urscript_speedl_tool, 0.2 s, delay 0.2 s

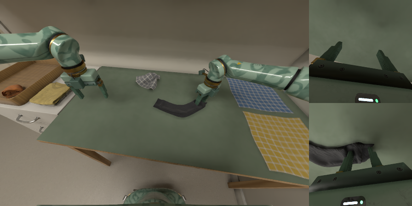R 258 437 377, -6 100 -4, 88 7 47, 43. L -273 333 322, 1 100 -1, 100 -1 3, 100. Base. Head 0 50. Camera 1253, 0 77 64, 100 0 0

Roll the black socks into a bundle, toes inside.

speedl(in_tool([-0.001, -0.004, 0.004, 0.02, 0.02, 0.01]), a=5) # right
rq_move(172) # right
speedl(in_tool([0.000, 0.000, 0.000, 0.00, 0.00, 0.00]), a=5) # left
rq_move(24) # left
set_base([0.000, 0.000, 0.00])
set_head([0.00, 0.00])
